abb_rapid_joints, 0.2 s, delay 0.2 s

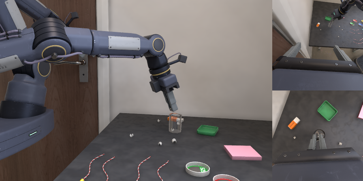R joints -35 85 31 25 130 -67 13, 599 267 88, 29 24 -93, 63 -78 0, 8. L joints 90 -49 -4 139 51 74 79, 219 354 261, 77 10 -64, 14 -99 2, 110. Torso joints 462. Camera 772 -580 291, -34 93 -17, 94 34 1
T_ROB_R: MoveAbsJ [-35.2,85.3,30.7,25.5,130.2,-66.6,12.5], vmax, fine, tool0;
T_ROB_R: g_MoveTo 8.4;
T_ROB_L: MoveAbsJ [89.5,-49.1,-3.9,138.6,51.0,74.0,78.6], vmax, fine, tool0;
T_ROB_L: g_MoveTo 110.0;
Set_torso [462.3];

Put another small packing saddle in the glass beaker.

T_ROB_R: MoveAbsJ [-36.3,88.4,31.1,18.7,130.4,-69.1,9.2], vmax, fine, tool0;
T_ROB_R: g_MoveTo 0.3;
T_ROB_L: MoveAbsJ [89.5,-49.0,-4.0,138.6,51.0,74.0,78.6], vmax, fine, tool0;
